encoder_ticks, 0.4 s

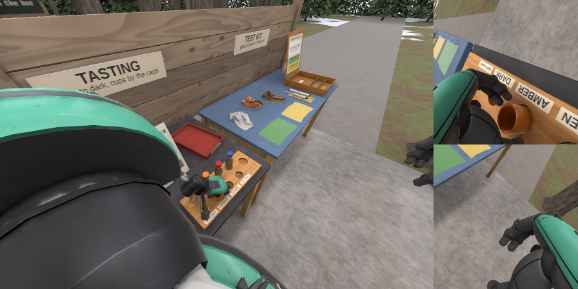R joints 81 48 -71 107 -120 79 -131, 520 -135 422, 0 0 -100, 99 14 0, 50, tips 15 14 124, 24 79 125, 6 79 126, -10 40 66, -21 39 59. L joints 38 77 -101 121 -19 -40 78, 283 275 57, 10 20 -97, -90 43 -1, 54, tips 15 -12 125, 24 -81 126, 6 -82 126, -10 -40 66, -21 -40 59. Torso joints 456. Base. Head 45 45. Camera 58 57 697, 50 50 -71, 71 -71 0
2975,2595,1243,3270,687,2952,561,50,15,14,124,24,79,125,6,79,126,-10,40,66,-21,39,59,2486,2922,895,3421,1837,1597,2937,54,15,-12,125,24,-81,126,6,-82,126,-10,-40,66,-21,-40,59,456,0,0,2048,2559,2560

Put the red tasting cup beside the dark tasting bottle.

2975,2595,1243,3270,687,2952,561,50,15,14,124,24,80,125,6,79,126,-10,40,66,-22,40,58,2500,2957,903,3466,1872,1592,2902,54,15,-12,125,24,-81,126,6,-81,126,-10,-40,66,-21,-39,60,456,0,0,2048,2558,2560
